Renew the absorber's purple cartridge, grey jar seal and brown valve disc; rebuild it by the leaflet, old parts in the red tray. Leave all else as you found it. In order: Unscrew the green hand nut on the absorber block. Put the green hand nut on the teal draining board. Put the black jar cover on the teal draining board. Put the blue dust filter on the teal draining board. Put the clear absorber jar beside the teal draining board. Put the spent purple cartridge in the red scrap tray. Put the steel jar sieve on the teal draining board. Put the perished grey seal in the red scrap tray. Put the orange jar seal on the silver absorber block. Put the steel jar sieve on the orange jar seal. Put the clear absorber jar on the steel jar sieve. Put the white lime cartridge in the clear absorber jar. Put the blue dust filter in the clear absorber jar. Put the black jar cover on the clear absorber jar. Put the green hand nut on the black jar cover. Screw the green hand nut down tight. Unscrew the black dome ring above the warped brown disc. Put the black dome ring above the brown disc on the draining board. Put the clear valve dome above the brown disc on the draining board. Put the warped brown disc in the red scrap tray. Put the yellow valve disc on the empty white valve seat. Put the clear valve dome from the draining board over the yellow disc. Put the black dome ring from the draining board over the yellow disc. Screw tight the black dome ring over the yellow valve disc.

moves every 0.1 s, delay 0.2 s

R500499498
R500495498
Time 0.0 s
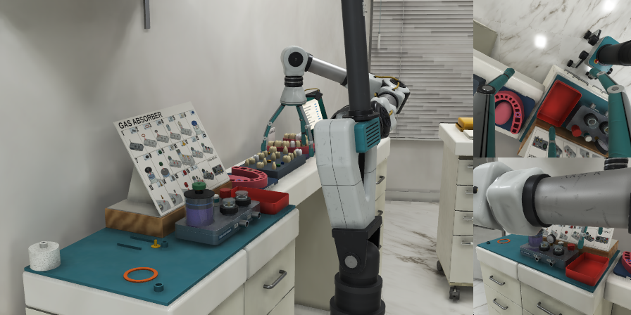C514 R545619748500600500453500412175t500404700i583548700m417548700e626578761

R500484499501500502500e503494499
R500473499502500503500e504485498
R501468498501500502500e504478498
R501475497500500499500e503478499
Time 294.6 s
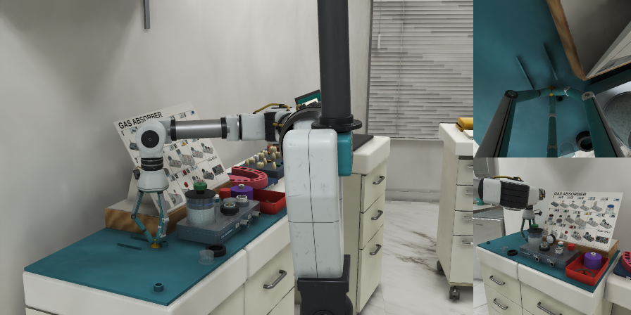C514 R444660653500600500598500518003t500491699i505503699m493505699e532584667

R518450498t500508497
R522442501500503500500i490494495
R525440506500503500500i489493495m510493495
R526440511500503500500t500509497m511492495
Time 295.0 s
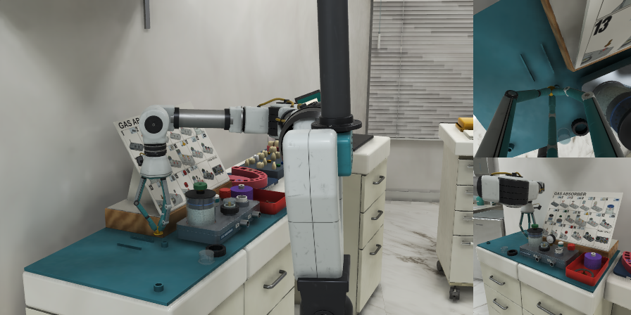C514 R447648653500600500599500516003t500491699i505503699m493504699e535580668

R529443518500503499500i488492494m512492494
R532448524500503499500
R537456530500503499500
R542465534500503500500t500510496i488493495
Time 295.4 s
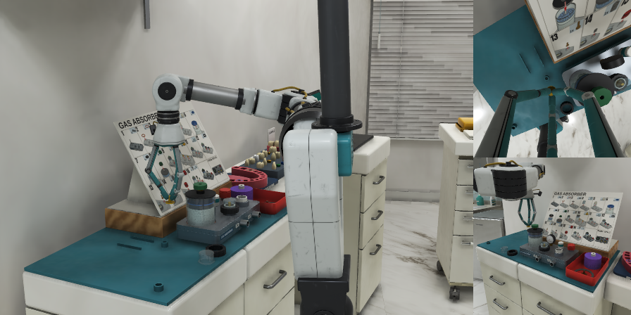C514 R456627657499600500599501513003t500491699i505503699m493504699e543573669

R546479538500503500500
R548492540500503500500
R548506541500503499500e548481489
R547516541500503499500e543484488
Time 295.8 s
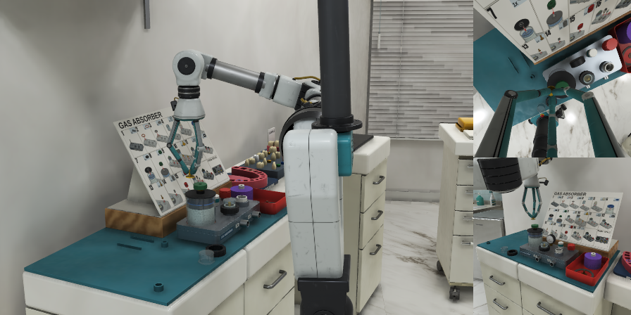C514 R470614669499600500600501509003t500491698i505503699m493504699e556566668

R544525540500503499500e537487488
R541530539500503500500e532488488
R537533538501503500500e525492490
R534534537501503500500
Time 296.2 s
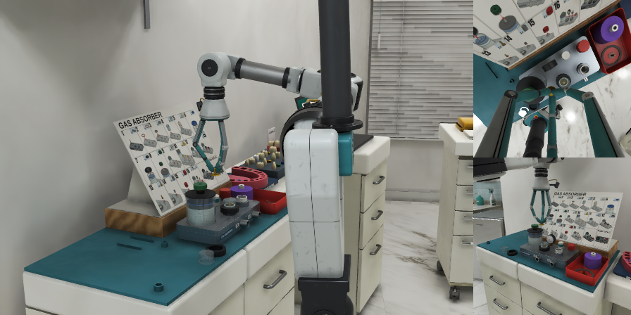C514 R487619685500600499600500505003t500491698i505503699m493504699e572560664

R528532534501503500500
R523529529
R517523522501503500500
R512517516
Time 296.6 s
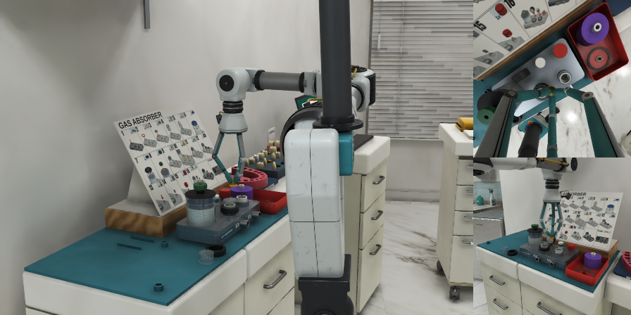C514 R499632699500600500600500501003t500491698i505503699m493504699e580557661

R507509509
R503503504501501501500
hold
Ri489492495m512492495
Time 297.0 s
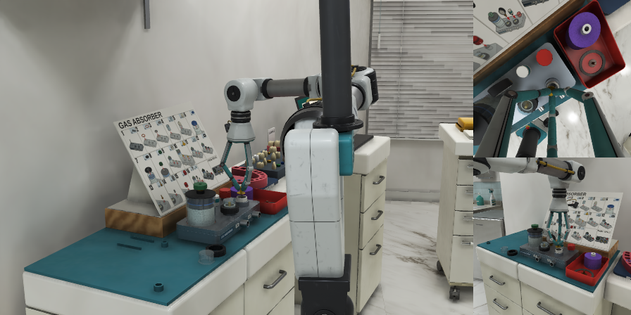C514 R503639706500600500600500499003t500491698i505503699m493504699e580557661

R500498498500500500500
hold
hold
hold
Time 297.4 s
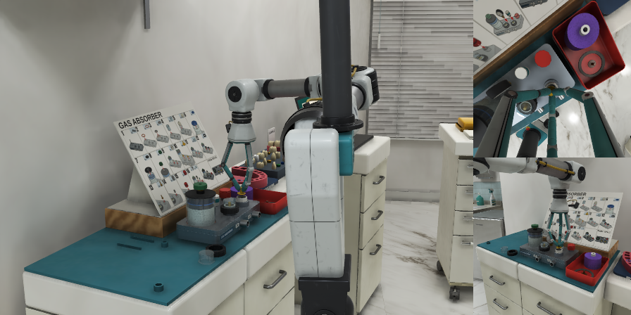C514 R503640707500600500600500498003t500491698i505503699m493504699e581557661

R501500498
R501502498
R501504499
R501505499
R501505499
